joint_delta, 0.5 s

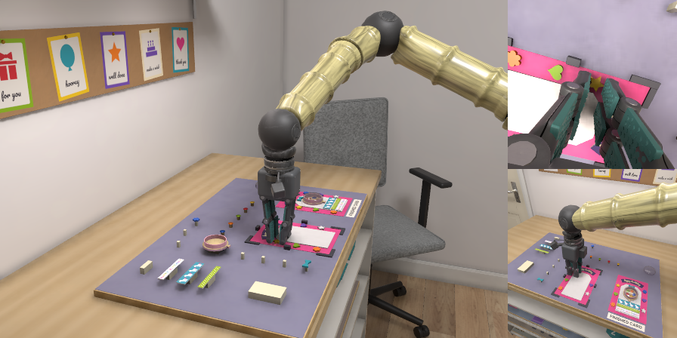R joints 117 18 62 104 112 67 -14, 675 73 38, 0 0 -100, 100 -2 0, 17. Torso joints 540. Camera 395 978 498, 33 -89 -31, -94 -35 -1

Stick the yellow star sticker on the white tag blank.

R500500500500500500500505
